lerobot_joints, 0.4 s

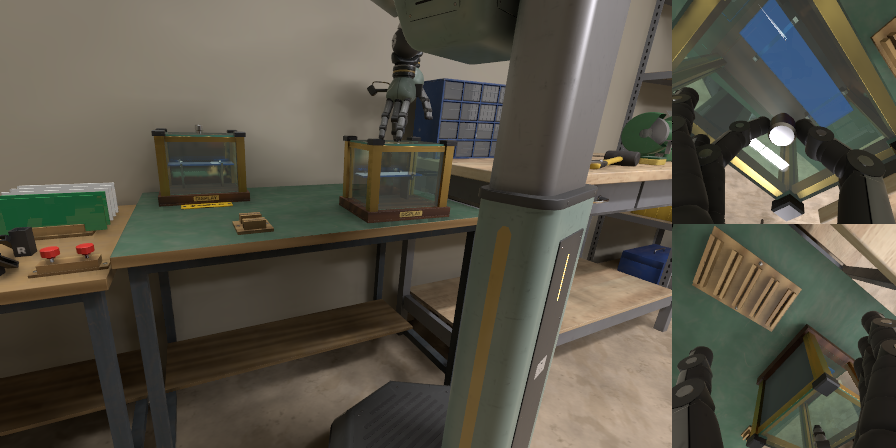R joints 124 60 -127 117 -77 11 -60, 455 -350 1062, -1 -1 -100, -92 -38 1, 126, tips 0 -75 145, 23 74 147, 0 74 147, -23 74 147. L joints 104 -16 -105 105 -70 9 -35, 310 -134 1000, -1 3 -100, 43 -90 -3, 19, tips 0 18 144, 23 -79 145, 0 -19 146, -23 -77 145. Torso joints 825. Base. Camera -314 620 1027, 72 -62 -29, -65 -76 3
{"right_j1.pos": 123.5, "right_j2.pos": 60.4, "right_j3.pos": -126.9, "right_j4.pos": 116.6, "right_j5.pos": -77.4, "right_j6.pos": 11.1, "right_j7.pos": -60.2, "right_grip.pos": 100, "right_thumb_x.pos": 0.0, "right_thumb_y.pos": -75.4, "right_thumb_z.pos": 145.3, "right_index_x.pos": 23.0, "right_index_y.pos": 73.8, "right_index_z.pos": 146.8, "right_middle_x.pos": 0.0, "right_middle_y.pos": 74.4, "right_middle_z.pos": 147.0, "right_ring_x.pos": -23.0, "right_ring_y.pos": 73.7, "right_ring_z.pos": 146.8, "left_j1.pos": 103.5, "left_j2.pos": -15.7, "left_j3.pos": -105.2, "left_j4.pos": 104.6, "left_j5.pos": -69.9, "left_j6.pos": 9.2, "left_j7.pos": -34.6, "left_grip.pos": 15, "left_thumb_x.pos": 0.0, "left_thumb_y.pos": 18.0, "left_thumb_z.pos": 144.1, "left_index_x.pos": 23.0, "left_index_y.pos": -79.2, "left_index_z.pos": 145.0, "left_middle_x.pos": 0.0, "left_middle_y.pos": -18.8, "left_middle_z.pos": 146.2, "left_ring_x.pos": -23.0, "left_ring_y.pos": -77.2, "left_ring_z.pos": 145.1, "t1.pos": 824.9, "forward.pos": 0.0, "left.pos": 0.0, "turn_left.pos": 0.0}

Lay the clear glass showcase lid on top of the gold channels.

{"right_j1.pos": 123.6, "right_j2.pos": 60.4, "right_j3.pos": -126.9, "right_j4.pos": 116.7, "right_j5.pos": -77.5, "right_j6.pos": 11.2, "right_j7.pos": -60.2, "right_grip.pos": 100, "right_thumb_x.pos": 0.0, "right_thumb_y.pos": -75.2, "right_thumb_z.pos": 145.4, "right_index_x.pos": 23.0, "right_index_y.pos": 74.1, "right_index_z.pos": 147.0, "right_middle_x.pos": 0.0, "right_middle_y.pos": 73.7, "right_middle_z.pos": 147.4, "right_ring_x.pos": -23.0, "right_ring_y.pos": 74.1, "right_ring_z.pos": 147.0, "left_j1.pos": 103.8, "left_j2.pos": -15.5, "left_j3.pos": -104.8, "left_j4.pos": 104.8, "left_j5.pos": -70.2, "left_j6.pos": 9.5, "left_j7.pos": -34.5, "left_grip.pos": 27, "left_thumb_x.pos": 0.0, "left_thumb_y.pos": 27.6, "left_thumb_z.pos": 144.2, "left_index_x.pos": 23.0, "left_index_y.pos": -91.2, "left_index_z.pos": 138.0, "left_middle_x.pos": 0.0, "left_middle_y.pos": -26.6, "left_middle_z.pos": 145.6, "left_ring_x.pos": -23.0, "left_ring_y.pos": -89.2, "left_ring_z.pos": 139.1, "t1.pos": 824.8, "forward.pos": 0.1, "left.pos": 0.1, "turn_left.pos": 0.0}
